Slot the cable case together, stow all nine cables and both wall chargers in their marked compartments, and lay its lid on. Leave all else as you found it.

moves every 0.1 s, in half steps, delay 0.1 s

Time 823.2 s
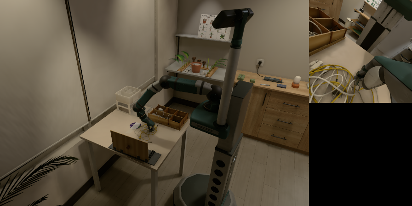C530 R492766609500599515585508447000t515541625i523550625m506550624e522648592

hold
R500500500
hold
hold
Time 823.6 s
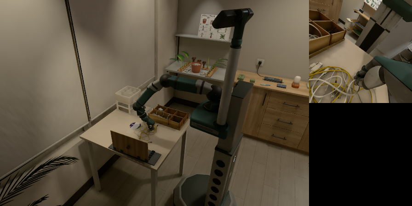C530 R492765609500599515585508447000t515542625i523550625m506550624e522646592

R503466506506502513500
R506432513512504528500
R509410517514504536500
R510410515515504534500
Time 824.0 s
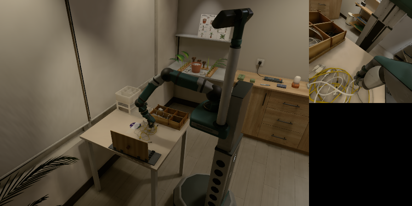C530 R493756611488597521582521447000t515542625i523550625m506550624e524634592

R507412516513504533500
R507412516514504531500
R510412515513504529500
R508412514513504526500
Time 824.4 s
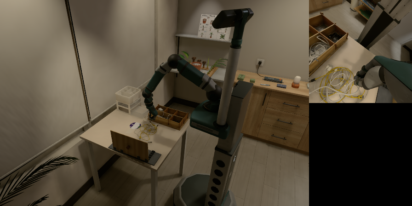C530 R494735615464588532571548448000t515542625i523550625m506550624e538605589

R507412516510504522500
R506410517508504518500
R506408517506504513500
R504406516504504509500
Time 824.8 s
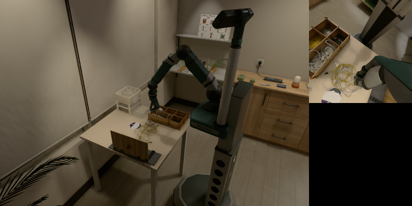C530 R495716619453580538562560450000t515542625i523550625m506550624e551591586

R504406516501504505500
R506404517501504503500
R506404517500504500500
R504404516500504500500
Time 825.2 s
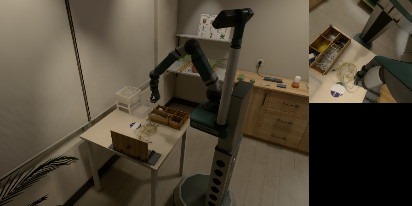C530 R496696622452578540559563449000t515542625i523550625m506550624e563582582

R504404516500504500500
R506404517500504500500
R505404519
R505406519500504500500
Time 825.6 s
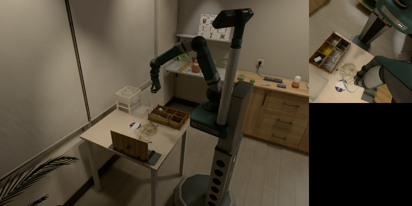C530 R497676626453578542557563447000t515542625i523550625m506550624e572577578

R504404516
R504404516500504500500
R506404517500504500500
R506412517
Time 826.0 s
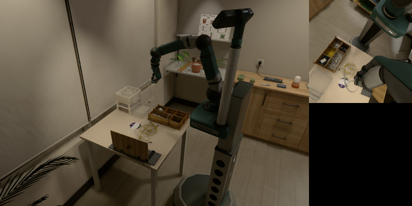C530 R498659629454578543556563446000t515542625i523550625m506550624e576575576

R503442511
R500478504500502500500
hold
hold
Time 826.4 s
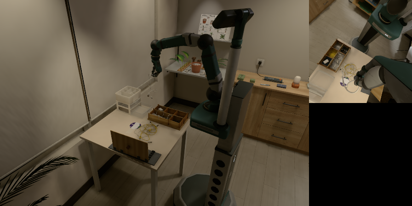C530 R498649631455578543555563445000t515542625i523550625m506550624e579574576

hold
hold
hold
hold
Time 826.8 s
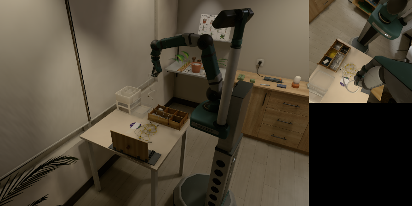C530 R498649631455578543555563445000t515542625i523550625m506550624e578574576

hold
hold
hold
hold
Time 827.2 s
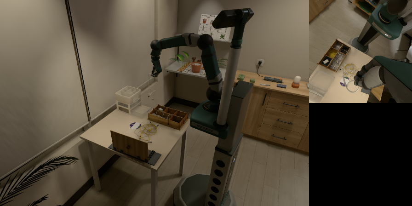C530 R498649631455578543555563445000t515542625i523550625m506550624e578574576

hold
hold
hold
hold
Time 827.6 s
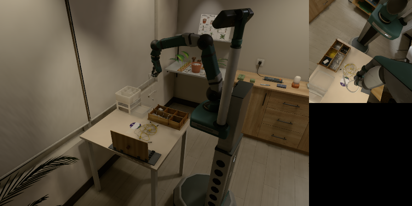C530 R498649631455578543555563445000t515542625i523550625m506550624e578574576

hold
hold
hold
R517524522500506500500
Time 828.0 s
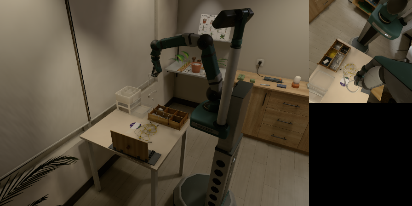C530 R498649631455578543555563445000t515542625i523550625m506550624e578574576

R535550543500512500500
R542562555500516500500
R542560555500516500500
R542560555500516500500
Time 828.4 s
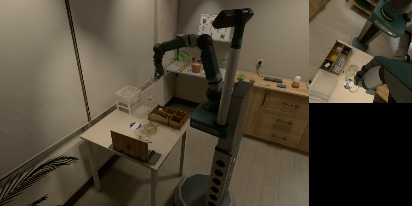C530 R506660641459578548550563440000t515542625i523550625m506550624e578575579

R543562553500516500500
R542562555500518500500
R543560553500516500500
R537554547500514500500
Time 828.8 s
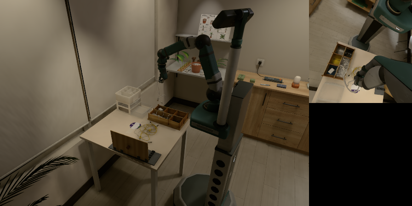C530 R514672651464578552543563435000t515542625i523550625m506550624e577577584

R531544539500512500500
R519526523
hold
hold
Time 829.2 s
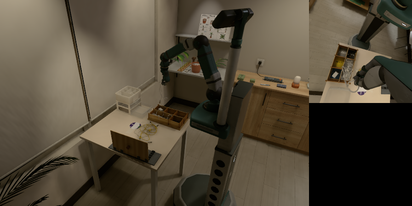C530 R519679657468578554539563432000t515542625i523550625m506550624e575579589

R500498500
hold
hold
hold
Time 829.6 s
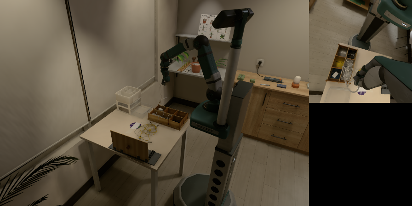C530 R519679658468578554539563433000t515542625i523550625m506550624e575579589

R499500502
R499500502
hold
hold
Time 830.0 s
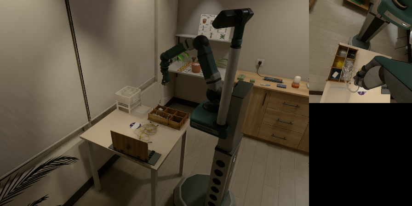C530 R519679658468578554539563433000t515542625i523550625m506550624e575579590

hold
R487512483498496499500
R475528472496492495500
R475544472496492495500
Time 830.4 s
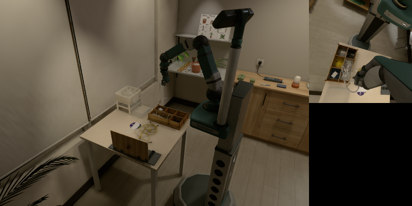C530 R517682655467579552542561433000t515542624i523550625m506550624e573580590

R486554485
R496560495500498500500
R500562500
R502562501
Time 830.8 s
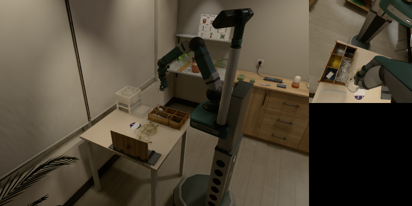C530 R515692653467580550544560433000t515542624i523550625m506550624e570582592

R502562501500502500500
R502562501500510500500
R499564502500522500500
R498562503500544500500
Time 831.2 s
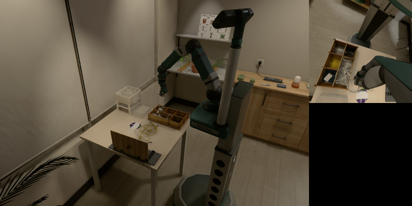C530 R515705653470580552540560431000t515542624i523550625m506550624e565587597

R496560507500566500500
R495558509500582500500
R495554509500590500500
R493544508500596500500
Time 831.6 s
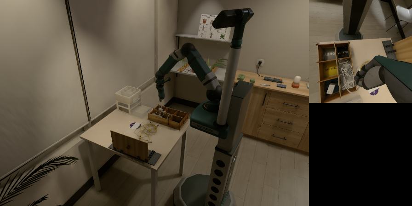C530 R515718655498580560504560420000t515542624i523550625m506550624e558595603

R492534509502598501500
R494526510502598501500
R496524511500598500500
R496524514500598500500
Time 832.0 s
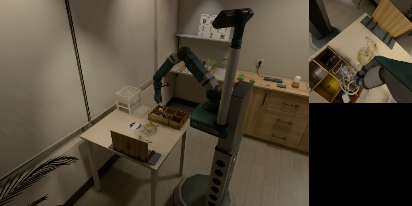C530 R516725656541580544446560441000t514543624i523549625m506550624e552604609

R498524515502600501500
R498522515502600501500
R499522513502598501500
R501522514500598500500
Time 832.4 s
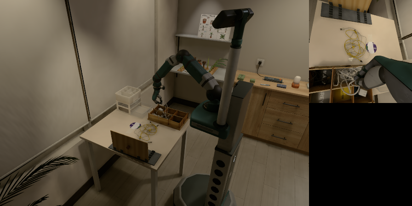C530 R516729658559580512422560484000t514543624i523549625m506550624e552609613

R504522514500598500500
R505520515502600501500
R508522514502600501500
R509520512502600501500
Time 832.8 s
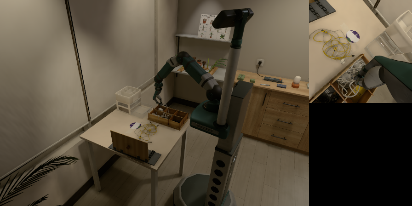C530 R516734659553580471430560538000t514543624i523549625m506550624e552613618

R510520510500598500500
R510520506500598500500
R511520504500598500500
R512520503502598501500
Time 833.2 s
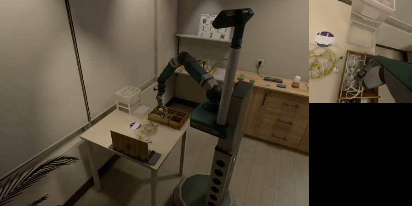C530 R517739660517580442478560577000t514543624i523549625m506550624e556615621

R512518503502600501500
R513518501500600500500
R512520500500600500500
R513522498500598500500
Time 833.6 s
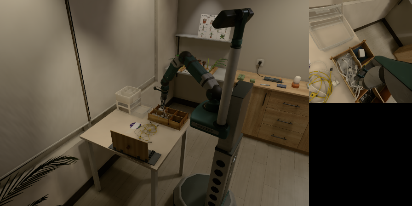C530 R518743661475580446534560573000t514544624i523549625m506550624e558614622

R512520495498598499500
R510520494497600498500
R508522493496600495500
R506524494493598492500
